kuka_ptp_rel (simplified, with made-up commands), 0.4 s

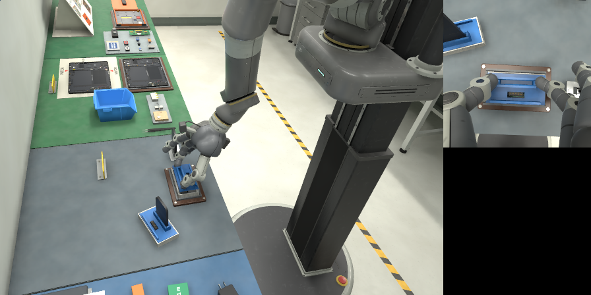R joints -32 67 -21 135 7 -59 138, 480 38 59, 51 4 -86, 7 -100 0, 61, tips 0 -44 175, 30 95 176, 0 41 178, -30 95 176. Torso joints 957. Base. Camera 614 763 771, -24 -73 -64, -97 23 10

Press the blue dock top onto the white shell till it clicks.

PTP_REL {A1 0.29, A2 0.07, A3 0.35, A4 -1.04, A5 -1.18, A6 2.23, A7 0.03}
GRIP(46.7)
